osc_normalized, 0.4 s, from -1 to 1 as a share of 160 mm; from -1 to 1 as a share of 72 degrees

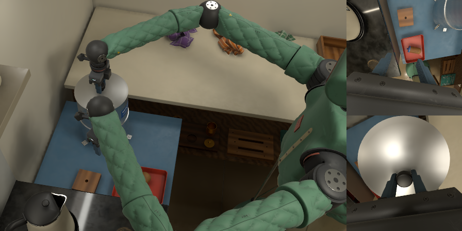R 963 -75 321, 1 -1 -100, 0 -100 1, 35. L 824 236 396, 0 0 -100, -31 -95 0, 62. Camera 478 941 1608, 10 -60 -80, -96 -26 8

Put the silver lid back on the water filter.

[0.002, 0.000, -0.001, 0.000, 0.000, 0.000, 0.54, 0.002, -0.008, 0.000, 0.000, 0.000, 0.000, -0.12]
